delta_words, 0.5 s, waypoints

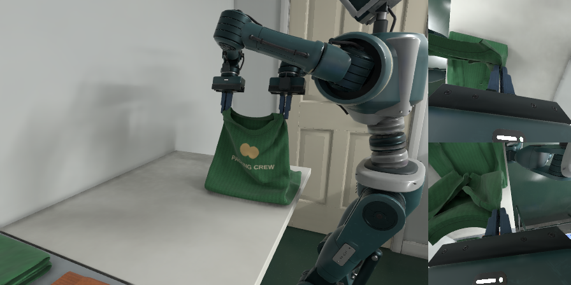R 227 143 924, -13 95 -27, 89 0 -45, 5. L 39 141 1030, -13 95 -28, -90 0 44, 5. Base. Camera 1226, 0 24 97, 100 1 0

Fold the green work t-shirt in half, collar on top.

R left 12 near 25 tipaway 0 close 5 L left 13 near 25 open 2 B505473500
